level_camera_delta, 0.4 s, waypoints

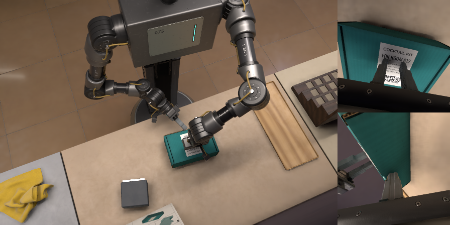R 89 1337 495, 69 41 -59, -13 88 45, 0. L 125 1308 391, -3 100 9, -96 0 -27, 28. Base. Camera 2251, 1 92 40, 100 -1 0

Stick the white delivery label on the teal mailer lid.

R501500499500500500501 L494503524501500500500 B500500500
